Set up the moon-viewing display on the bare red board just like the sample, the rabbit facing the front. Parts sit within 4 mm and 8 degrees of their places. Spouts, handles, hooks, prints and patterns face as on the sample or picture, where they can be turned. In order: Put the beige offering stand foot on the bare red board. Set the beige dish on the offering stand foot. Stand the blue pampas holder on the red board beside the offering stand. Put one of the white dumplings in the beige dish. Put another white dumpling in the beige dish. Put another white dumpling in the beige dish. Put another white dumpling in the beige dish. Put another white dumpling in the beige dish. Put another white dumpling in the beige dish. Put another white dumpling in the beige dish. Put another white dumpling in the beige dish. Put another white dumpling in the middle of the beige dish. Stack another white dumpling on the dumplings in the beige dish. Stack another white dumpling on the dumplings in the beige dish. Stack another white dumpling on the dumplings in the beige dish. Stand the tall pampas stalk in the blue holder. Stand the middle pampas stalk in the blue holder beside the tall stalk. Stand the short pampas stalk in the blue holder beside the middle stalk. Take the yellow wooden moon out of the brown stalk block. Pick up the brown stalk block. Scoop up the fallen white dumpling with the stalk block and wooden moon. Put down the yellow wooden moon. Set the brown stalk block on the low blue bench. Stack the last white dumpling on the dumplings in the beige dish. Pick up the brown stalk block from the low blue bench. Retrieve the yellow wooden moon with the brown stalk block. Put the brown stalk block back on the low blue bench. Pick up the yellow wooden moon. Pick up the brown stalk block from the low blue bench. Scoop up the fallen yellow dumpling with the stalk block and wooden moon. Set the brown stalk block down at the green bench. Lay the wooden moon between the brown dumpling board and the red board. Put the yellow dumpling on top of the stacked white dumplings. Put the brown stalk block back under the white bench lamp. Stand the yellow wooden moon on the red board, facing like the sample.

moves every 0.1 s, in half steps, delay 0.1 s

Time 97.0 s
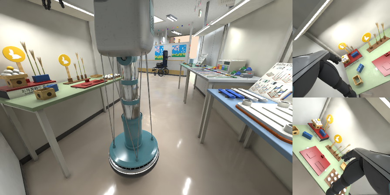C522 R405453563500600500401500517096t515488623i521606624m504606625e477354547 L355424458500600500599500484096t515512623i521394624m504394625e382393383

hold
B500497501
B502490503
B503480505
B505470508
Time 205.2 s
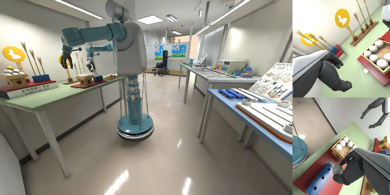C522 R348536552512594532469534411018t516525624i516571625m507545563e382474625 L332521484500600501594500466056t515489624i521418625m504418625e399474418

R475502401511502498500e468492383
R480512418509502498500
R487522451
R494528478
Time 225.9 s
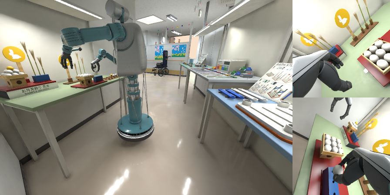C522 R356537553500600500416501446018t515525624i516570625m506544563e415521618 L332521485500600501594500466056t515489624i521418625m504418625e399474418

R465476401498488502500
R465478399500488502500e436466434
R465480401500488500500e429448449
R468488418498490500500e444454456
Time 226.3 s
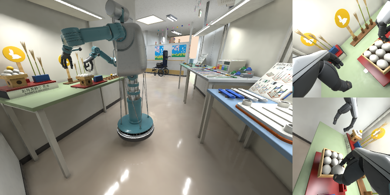C522 R348532532501600501421501438018t515525624i516570625m506544563e401516602 L332521485500600501594500466056t515489624i521418625m504418625e399474418

R474498436498492500500
R486512460
R495522483498498502500
R498518498
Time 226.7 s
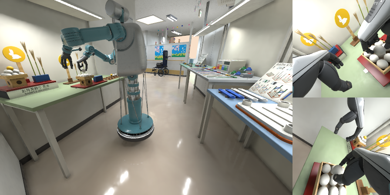C522 R343532518501600501425501434018t515525624i516570625m506544563e393510593 L332521484500600501594500466056t515489624i521418625m504418625e399474418

R500508502
hold
hold
R502510502
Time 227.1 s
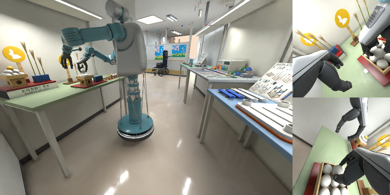C522 R343534517500600500425500434018t515525624i516570625m506544563e394511593 L332521485500600501594500466056t515489624i521418625m504418625e399474418

R503522505
R501526504
R500520502
R500512500
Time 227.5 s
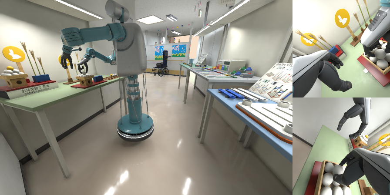C522 R343537518500600500425500434018t515525624i516570625m506544563e395512594 L332521485500600501594500466056t515489624i521418625m504418625e399474418

hold
hold
hold
hold
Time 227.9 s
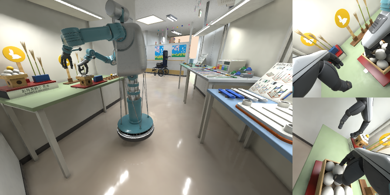C522 R343539518500600500425500434018t515525624i516570625m506544563e396513594 L332521485500600501594500466056t515489624i521418625m504418625e399474418

Rt500505499i500495499
Rt500499500i500499500
Ri500501500
Rt500499500i500502500
Rt500498500i500502500
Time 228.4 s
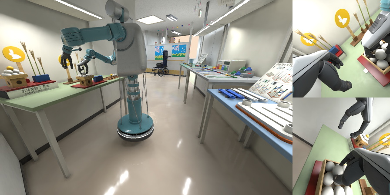C522 R343539518500600500425500434020t515523624i515572625m506544563e396513594 L332521485500600501594500466056t515489624i521418625m504418625e399474418

Ri500502500
Rt500497500i500501500m500500502
Rm500499506
R500492500m500498507
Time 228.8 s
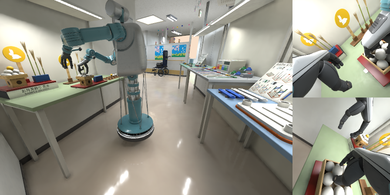C522 R343539518500600500425500434023t515521624i515574625m506544564e396513594 L332521485500600501594500466056t515489624i521418625m504418625e399474418

R500480500m500499507
R501468504m500500505
R504464513500498500500m500501504
R509476536500494500500
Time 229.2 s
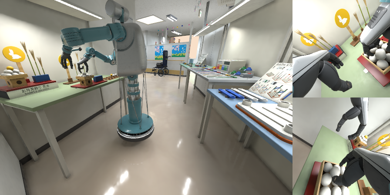C522 R343534519500600500425500433023t515520624i515574625m506543572e395511594 L332521484500600501594500466056t515489624i521418625m504418625e399474418

R516496564500492500500
R521512588500490498500
R525518599500488498500
R526520603500486500500
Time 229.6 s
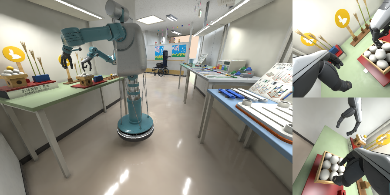C522 R347534533500600500430500429024t515520624i515574625m506544574e397512605 L332521485500600501594500466056t515489624i521418625m504418625e399474418

R526520603500486500500
R524520603502486500500
R524520603502486498500
R526520605500488498500
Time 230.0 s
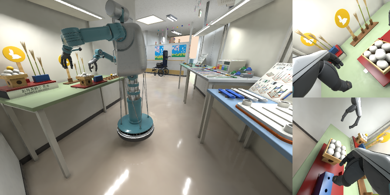C522 R352538555500600500438500422024t515520624i515574625m506544574e408512626 L332521485500600501594500466056t515489624i521418625m504418625e399474418

R526520605500488500500
R526520605500486500500
R526520603500486498500
R524520603500488498500
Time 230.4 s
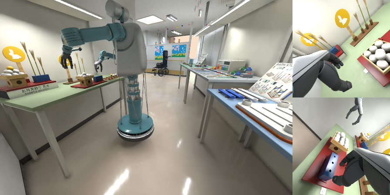C522 R358542577500600500445500416024t515520624i515574625m506544574e420506644 L332521485500600501594500466056t515489624i521418625m504418625e399474418

R524520603500488500500
R526520605500486500500
R526520605500486498500
R526520603502486498500
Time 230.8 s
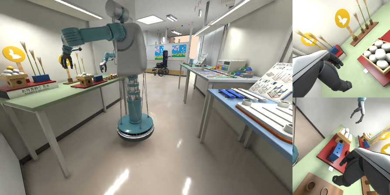C522 R363546600500600500454500411024t515520624i515574625m506544574e432495657 L332521485500600501594500466056t515489624i521418625m504418625e399474418

R526520603502486500500
R526518603500486500500
R526518603500486500500
R526520603500486500500
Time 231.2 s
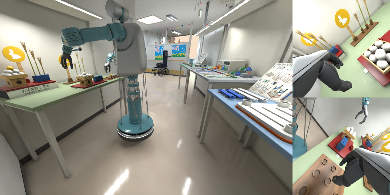C522 R369550622500600500463500407024t515520624i515574625m506544574e440484663 L332521485500600501594500466056t515489624i521418625m504418625e399474418

R524520603500486500500
R523520598502488498500
R523522588502488498500
R518526565502490500500
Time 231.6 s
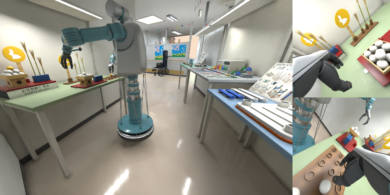C522 R374554643500600500471500404024t515520624i515574625m506544574e443481664 L332521485500600501594500466056t515489624i521418625m504418625e399474418

R509530535
R502524513
hold
R500502500
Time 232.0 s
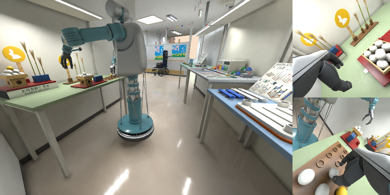C522 R375559650500600500474500403024t515520624i515574625m506544574e442484663 L332521484500600501594500466056t515489624i521418625m504418625e399474418

hold
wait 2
Re504522493
Re509538485
Re510548480
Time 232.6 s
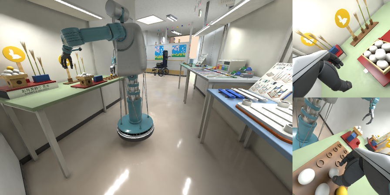C522 R375559650500600501475501403024t515520624i515574625m506544574e443486663 L332521485500600501594500466056t515489624i521418625m504418625e399474418

Re506546479
Re502544478
hold
hold
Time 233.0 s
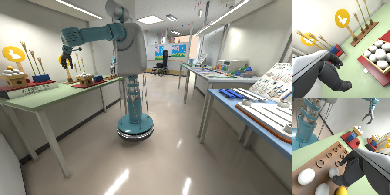C522 R375559650500600500474500403024t515520624i515574625m506544574e444496658 L332521485500600501594500466056t515489624i521418625m504418625e399474418

R500502500t500499500i500501500
R500514500t500496500i500503500
R498526502
R498530502
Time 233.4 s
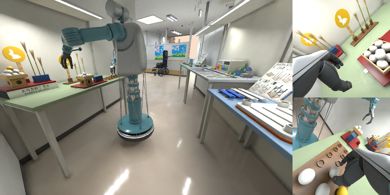C522 R375561650500600501474501403026t515519624i515575625m506544574e444497657 L332521485500600501594500466056t515489624i521418625m504418625e399474418

R498528500
R500518500i500501500
hold
hold
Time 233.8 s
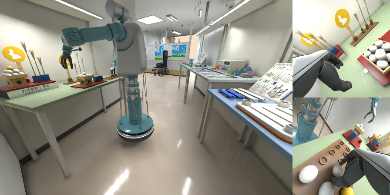C522 R375566650500600500474501403029t515516624i515577625m506544574e443500655 L332521485500600501594500466056t515489624i521418625m504418625e399474418

hold
Rt500503500i500497500
Rt500509500i500492500
Rt500512500i500488500
Rt500501500i500498500
Rt500503499i500496499m500500499
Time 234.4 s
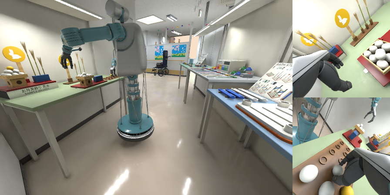C522 R375566650500600501474501403020t515523624i515571626m506544574e443500655 L332521485500600501594500466056t515489624i521418625m504418625e399474418

Rt501507498i501492498m500500497
R500498500t501509498i501490498
R500486500t501510498i501490498m500500497
R498470498i501490498m500500497
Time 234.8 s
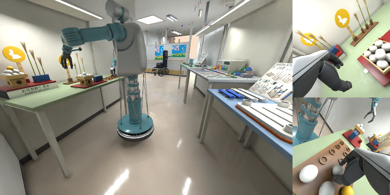C522 R375566650500600501474501403018t515524624i515570625m506544572e443500656 L332521485500600501594500466056t515489624i521418625m504418625e399474418

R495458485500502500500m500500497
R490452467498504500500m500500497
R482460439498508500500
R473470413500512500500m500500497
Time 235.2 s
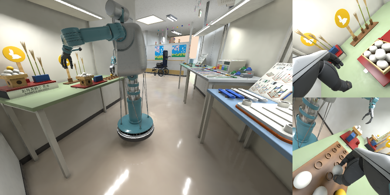C522 R374558647500600501473501404018t515524624i515570625m506544568e445497658 L332521485500600501594500466056t515489624i521418625m504418625e399474418

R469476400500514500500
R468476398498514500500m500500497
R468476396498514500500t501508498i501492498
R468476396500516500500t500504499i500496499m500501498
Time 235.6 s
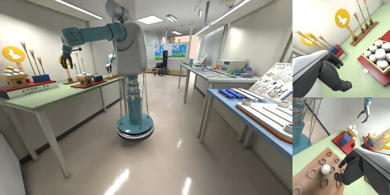C522 R368552627500600501464501407007t516531622i516562624m506544565e443499656 L332521484500600501594500466056t515489624i521418625m504418625e399474418

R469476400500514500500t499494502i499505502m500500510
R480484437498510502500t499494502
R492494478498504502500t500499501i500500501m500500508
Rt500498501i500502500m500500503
